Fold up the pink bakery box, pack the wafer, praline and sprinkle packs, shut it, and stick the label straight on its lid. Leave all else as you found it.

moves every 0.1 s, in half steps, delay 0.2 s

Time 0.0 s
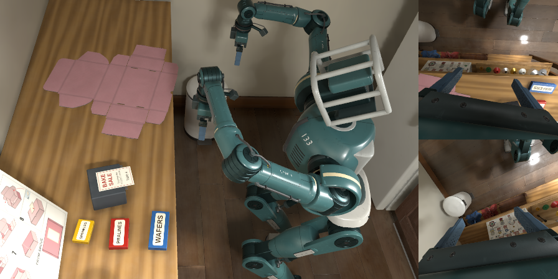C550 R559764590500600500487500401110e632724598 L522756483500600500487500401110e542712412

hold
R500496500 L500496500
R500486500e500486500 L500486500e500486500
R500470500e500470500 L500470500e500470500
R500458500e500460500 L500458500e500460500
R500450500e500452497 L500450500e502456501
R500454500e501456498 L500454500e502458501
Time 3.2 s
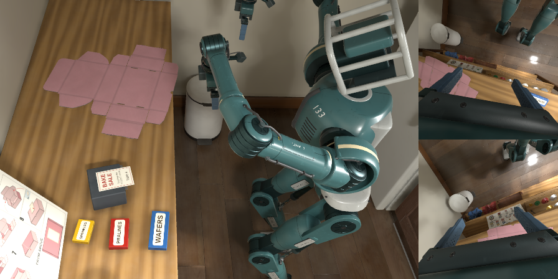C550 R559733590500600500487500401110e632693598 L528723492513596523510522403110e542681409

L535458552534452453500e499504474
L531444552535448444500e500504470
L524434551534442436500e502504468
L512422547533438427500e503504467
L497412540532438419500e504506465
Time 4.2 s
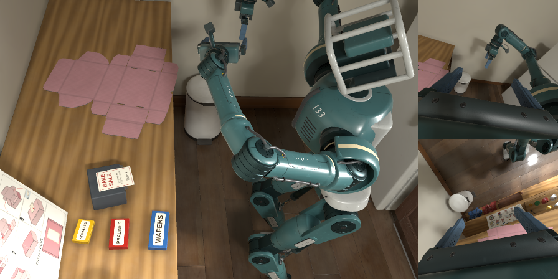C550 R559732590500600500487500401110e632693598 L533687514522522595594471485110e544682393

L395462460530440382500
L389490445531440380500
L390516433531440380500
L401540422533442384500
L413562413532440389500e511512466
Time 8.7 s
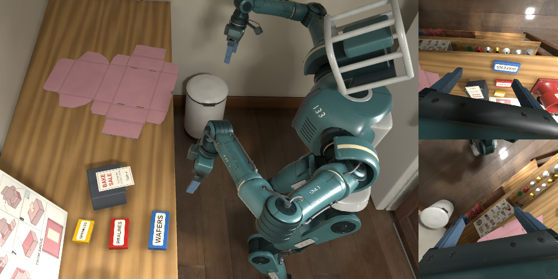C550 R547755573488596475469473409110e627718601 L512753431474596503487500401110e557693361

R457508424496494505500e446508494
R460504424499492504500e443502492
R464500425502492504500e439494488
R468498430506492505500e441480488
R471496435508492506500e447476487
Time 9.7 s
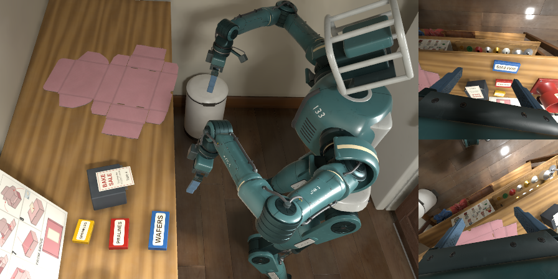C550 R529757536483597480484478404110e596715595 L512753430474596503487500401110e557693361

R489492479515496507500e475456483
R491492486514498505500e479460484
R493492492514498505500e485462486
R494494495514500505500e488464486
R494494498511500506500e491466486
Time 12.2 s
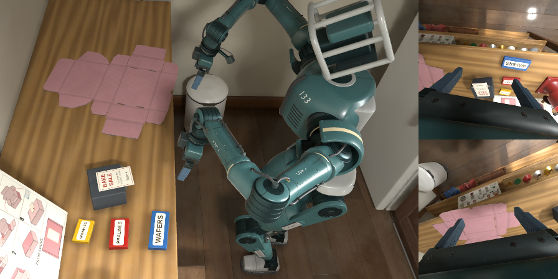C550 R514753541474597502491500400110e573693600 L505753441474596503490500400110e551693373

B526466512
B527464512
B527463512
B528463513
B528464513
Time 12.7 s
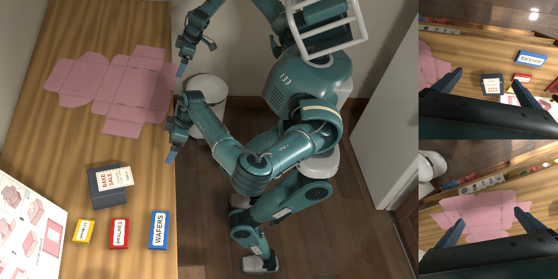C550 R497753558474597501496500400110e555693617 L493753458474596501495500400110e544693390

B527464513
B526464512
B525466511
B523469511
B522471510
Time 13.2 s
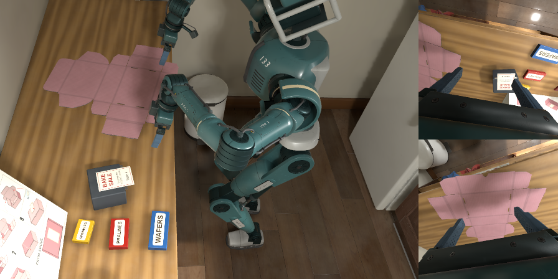C550 R480753573474597500501500400110e535693635 L481753473474596500500500400110e535693408

B520473509
B518476508
B515480507
B512483506
B509487504
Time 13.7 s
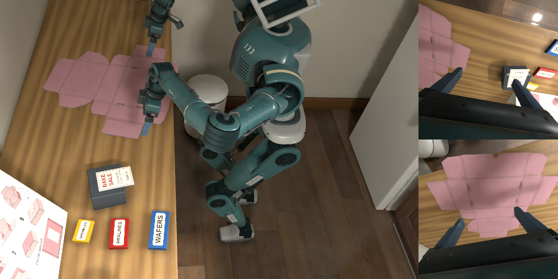C550 R467753584474597499504500400110e519693649 L471753484474596499504500400110e527693421

B507491503
B504495502
hold
hold
hold
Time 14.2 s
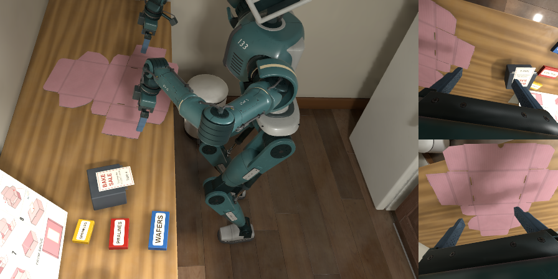C550 R462753587474597498506500400110e512693654 L467753487474596499505500400110e524693427

hold
R480524523499504494460 L465522536500504500460
R459546544497508488500 L432546572503508500500
R451558554495510486500 L420556588503510500500
R453556552495510486500 L422552586504512501500e428522584
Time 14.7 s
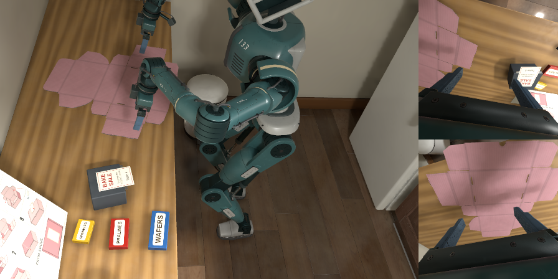C550 R460757590477597499503499400104e512695654 L463757492474596500503500400104e520693429

R454552550497510488500 L423550584504512501500
R454554550497510488500 L420552585504510501500
R454554550497510488500 L422554586504510501500
R454552550497510488500 L423552584503512502500
R458548546497510488500 L426548580503512502500
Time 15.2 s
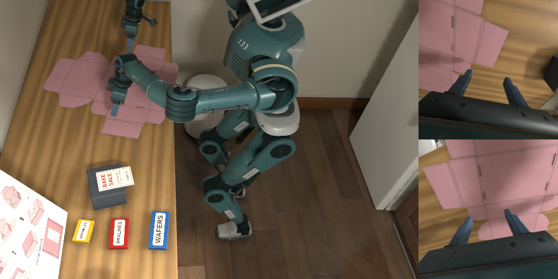C550 R447770603489599496494496400070e509703654 L443770513475597505494503400070e501701453

R464542540497508490500 L436540570503508502500
R475528526499506494500e482514481 L458528548502506501500e486528570
R487514513500502497500e491502488 L478514526502504501500e500512540
R496504505
R499500502 L497502500
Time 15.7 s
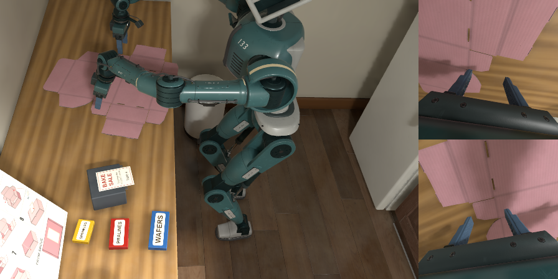C550 R436783615499600494485494401070e503710648 L424782533476597509485506401070e493714478

hold
L500500500
R499504502 L499504502
R496528512 L493528510502500507500
R495554524 L491554518504500511500
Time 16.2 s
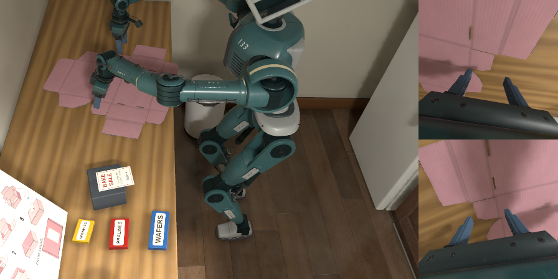C550 R436783615499600494486494401070e503710648 L424782533475596510485506401070e493714480

R493560525500502500500 L491562518504498511500
R495552519 L492552514504498511500
R497540510 L496540509
R499530504 L498530503
R500524500 L500524500
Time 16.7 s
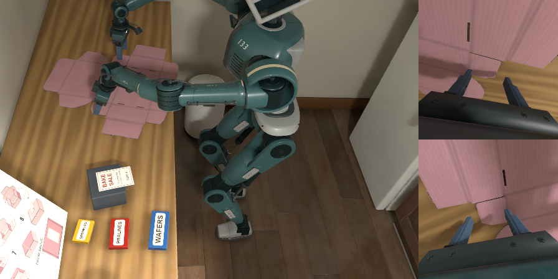C550 R434796620499600494485494401070e502716647 L421796537467594512486508401070e493722482

R500518497 L500520500
R501516496 L500518503
R499516494 L501514506
R499512489 L503512512
R496512482e493498490 L504512521e501500516
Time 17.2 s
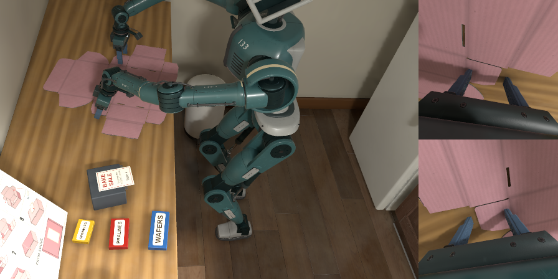C550 R434802620499600494485494401070e501720645 L421801537466593512486508401070e493726484

R495510476 L505512526
R497510475 L507512528
R497510478497498500500 L508510519
R499510474497494500500 L515510504506498492500
R500508460496490499500 L529510479503492482500
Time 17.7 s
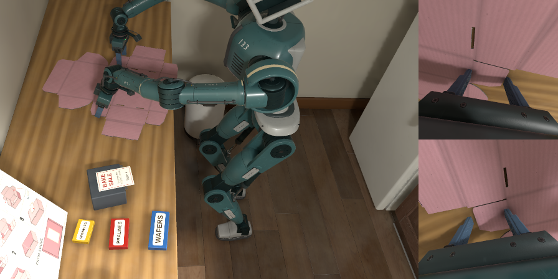C550 R434802617499600496485495401071e499719643 L422801540466593510486505401071e493725488

R503508444496486499500 L542512454502488474500
R502508428497484500500 L548512441502486468500
R502508421497482500500 L550514435502484468500
R506508424496482499500 L550514438502486468500e505498454
R506510429496484499500 L548514444502486471500
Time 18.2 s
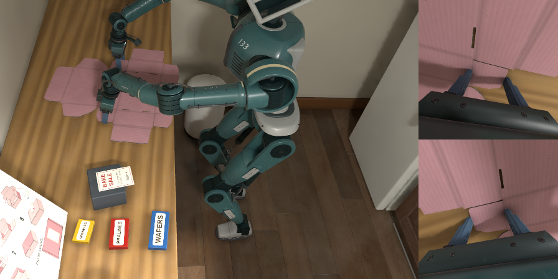C550 R434802608499600496494496400072e497719640 L429801532479597508494507400070e493724480

R504510445496488499500 L535514461501490478500
R504510462496492499500 L523514480503494487500
R504502475 L513506493
R503494480 L510496497502498494500
R501480483 L505484504
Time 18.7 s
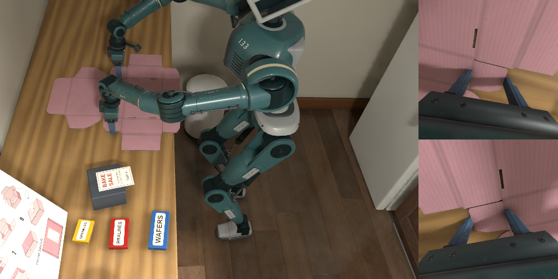C550 R434802596500600496505496400072e494720634 L438802520497600507505507400070e494723471

R499466484e500478503 L500468513
R501458478e497470498 L500458523
R502458474e500478500 L501456526
R501478498e504490508 L502476504
R499506527 L504504475
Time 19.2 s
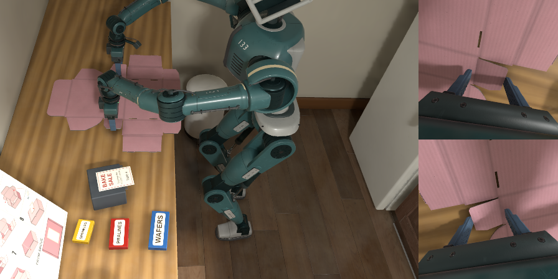C550 R435794593500600495505495400071e494716634 L438795520499600506507506400071e494721470

R499530534 L501530466
R500542520 L501544478
R500536507 L500536493
R500524500 L500524500
R500518497 L499516504
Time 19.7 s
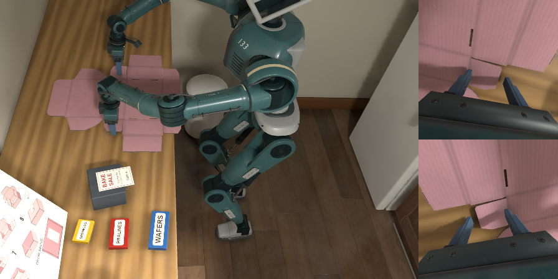C550 R434799598500600494506494400070e495717636 L439800515499600508506508401070e495722466

R500516497 L500516503
R500512497 L500514503
hold
hold
hold
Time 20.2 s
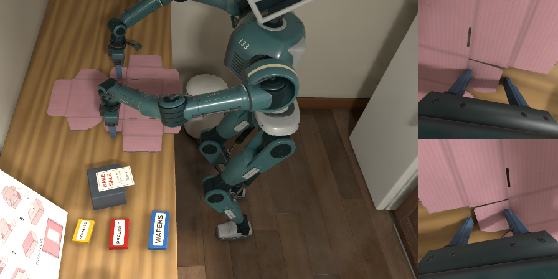C550 R434802598499600494506494400070e495720635 L439802515499600507506507400070e495724468

R501504483 L498506516e497498510
R500496470 L495496529503502500500
R500478470 L496478535
R500460480 L497458523
R502452468497500500500e495470494 L500450533
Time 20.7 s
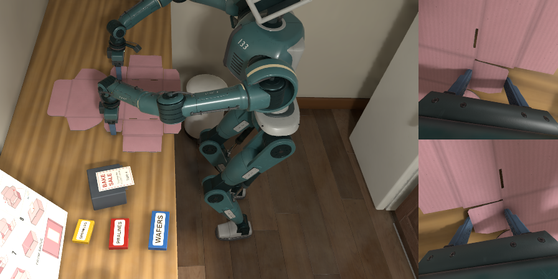C550 R434801594500600495506495400071e494720634 L438801518499600506506506400071e494723471

R502454461496500499464 L500454540507500500464
R501460456481500498500 L500460546520500500500
R502468454466500499500 L499468547534502501500
R503480457461500498500 L499480544539500502500
R502490454464500498500 L499492547537500501500e507518480
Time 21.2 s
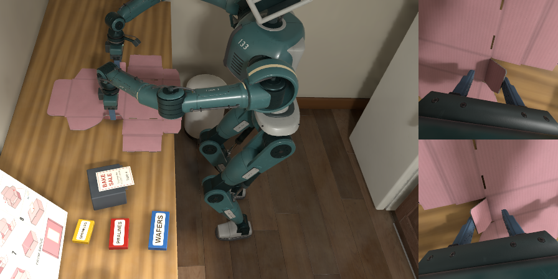C550 R435789586500599486505486401054e494714634 L438789527499599516506516401055e494719471

R502508451468500498500 L499508550532500502500
R502524451474500501500 L498522549524500501500
R503538457486500499500 L497536543513500500500
R502544464 L498544536504500501500
R500542477 L500544523
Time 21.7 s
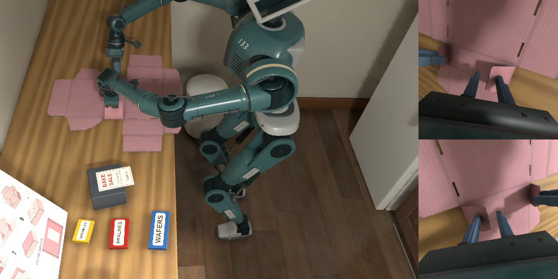C550 R436789575502591459505459409035e496721636 L437789539497591542505542410035e495725469

R500536490 L500536510
R501522496 L499522504
R500508500503500500500 L500508500497500500500
R499464514517500501500e495456504 L501462486481500498500
R504414531534500501535e492416507 L506414469467500497535e486418502
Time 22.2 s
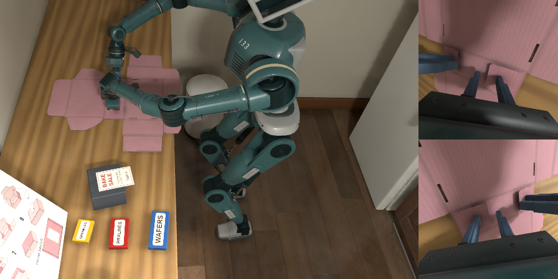C550 R436797569501591458505458409035e494726632 L437797544496590544505544410035e495731475

R532406540539500502500 L535406464463500499500
R566440543533500503500 L569442462466500499500
R592486551524500501500 L596486457474500498500
R607516557516500499500e548476569 L612514452484500498500e515470431
R614532562511500499500 L619532447491500498500e523482424
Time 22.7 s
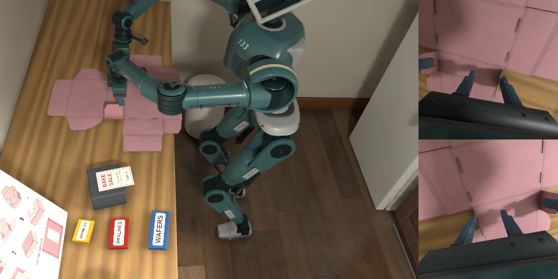C550 R445781578499599485505485401059e495709637 L447781536498599517505517402058e494714471

R613536564 L617540443494498498500e526496427
R610540564504500498500 L617542443494500498500e527502435
R607544561 L611542447e527506445
R583548546503500500500 L586546460498500499500
R554550529 L557550475498500499500
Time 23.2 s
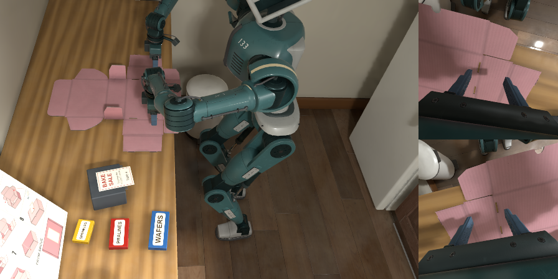C550 R473790594500600492505492400070e511707657 L477790523498600509506510401070e500710452

R525538514 L527540488
R508526503 L508526499
R501518496 L502518504
R500514493 L500514507
R499508489 L499510512
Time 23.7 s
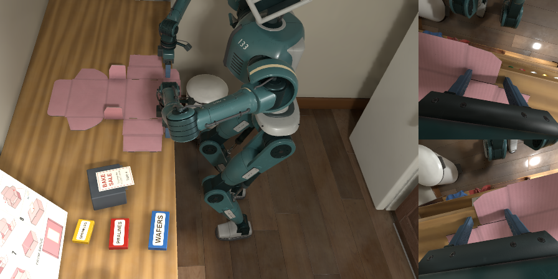C550 R486801601500600494505494400070e519712663 L490801518499600508505508400070e503715446

R499508482 L498510519
R501506476 L499510524
R501506476 L498508526
R499498484 L499500522
R499490492 L499490514
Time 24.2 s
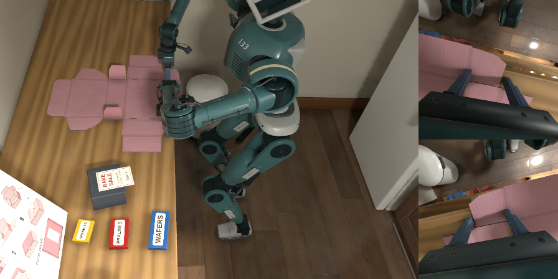C550 R486802599500600496505496400070e516713661 L490802519499600505506505400072e501716450

R499476492 L500478510
R500466487 L499466514
R501458478e502490501 L499458522e497474508
R500458477e495478494 L497458523
R500478503 L500476500504500501500
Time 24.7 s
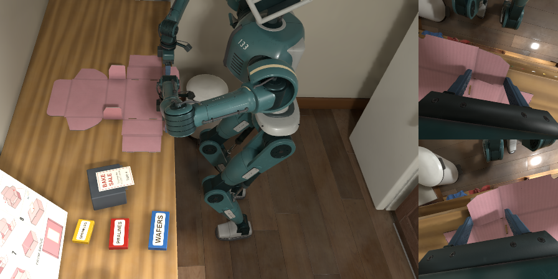C550 R486797597500600495505495400072e516712661 L490797522499600506506506400071e501714450

R500504530 L501504473
R499528534 L500528467
R498542519 L501542478
R500538507 L499538492
R500524500 L499524502
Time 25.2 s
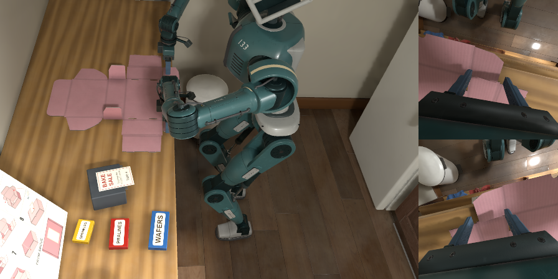C550 R486796600500600494505494400070e519710664 L490796519499600508506508400070e503712447

R500510497 L500510503
hold
L500500500
R500500500
R500500497 L500500503
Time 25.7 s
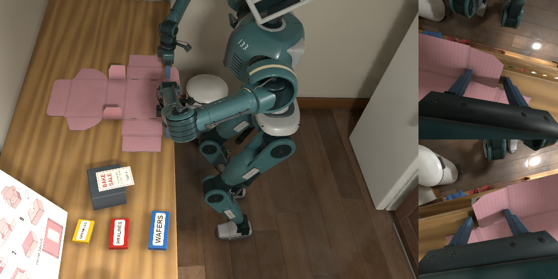C550 R486801600500600494505494400070e518713663 L490801518499600508506508400070e503716447

R501500483 L499500514
R500498470 L498498526
R499482474 L497482523e489486521
R500466480 L498466519
R502456471 L500456530
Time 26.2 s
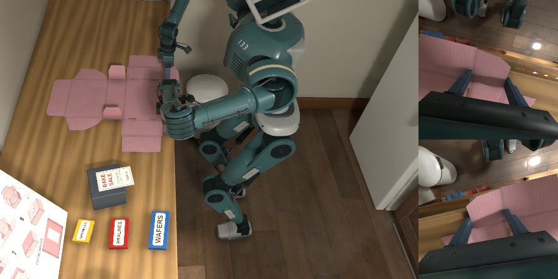C550 R486801597500600494505494400070e516713661 L490801521499600508506508400070e501716449

R502456461496500499464 L500456540506502499463
R503460457480500500500 L499460547520502500500
R502468458466498499500 L498468546534500501500
R503478457461498498500e527502521 L500478543539500502500
R504490452464500498500 L499490544539500502500
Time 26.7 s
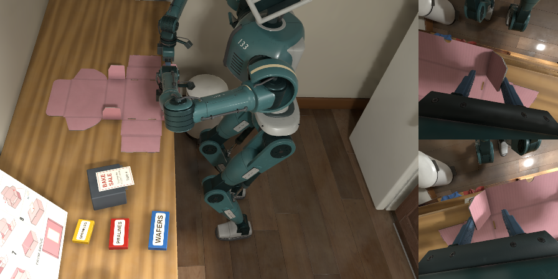C550 R487789589500599486505486401054e515709660 L489789530499599516505516401051e500711452

R502508451468500498500 L498508549532500502500
R502524451474500498500 L497524550524500501500
R501536456486500499500 L498536546514500501500e490532523
R502544464 L499544534e487526530
R501544478 L500542523e491526526
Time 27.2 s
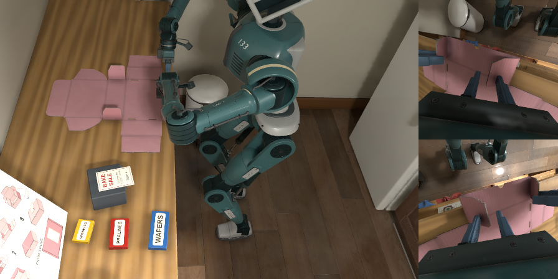C550 R487789577502592460505460409035e517713662 L489789541497591542505542409035e503719447

R500536490 L500536510e496522515
R500522497 L500522503e498512509
R500508500 L500510500498500499500
R500476510511500499500 L500474490487500497500
R499438522524500501500 L501434478473500499500
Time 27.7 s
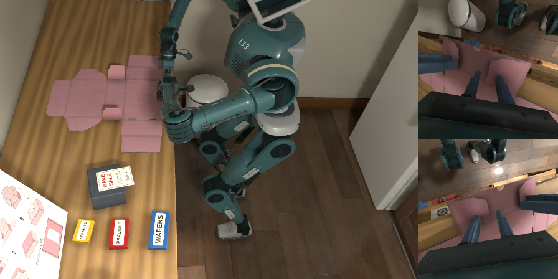C550 R487798572501591458505458409035e512717658 L488797546496590544505544410034e500724453

R492416527529500502500e493440492 L510418477469498504500
R483422529529500502540 L524434485467498510465
R456452534529500502540 L545478504469496524500
R431482541527500501540 L564516519472496537500
R425496538526500499540 L569528525477496540500e478490627
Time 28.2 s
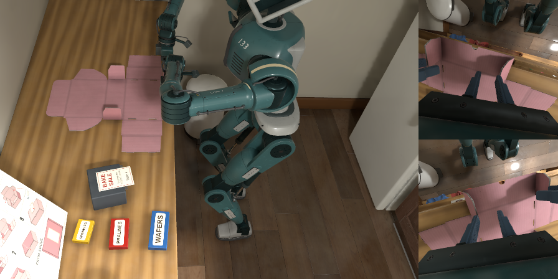C550 R484781578500598480505480402044e511706656 L492783543491598519505520402028e497710458

R432498533523500500540 L562526525480496535500e487500629
R452500524514500501540 L542518517487496523500e497508596
R474500511507500500532 L521508509493498512500
R489502504504500501500 L510504503
hold
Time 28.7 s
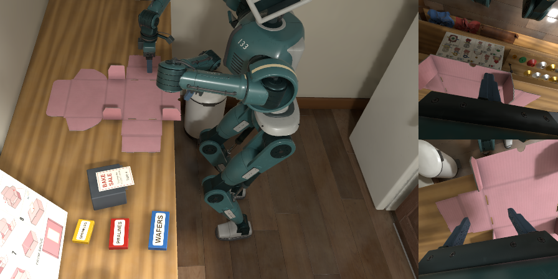C550 R468780587500600499505499400089e504703649 L508789549463593501505503400000e493708488

hold
L500500500500500500500
R497506500 L500506500
R472538504 L500530500500500507500
R451572505 L500556500499500512500
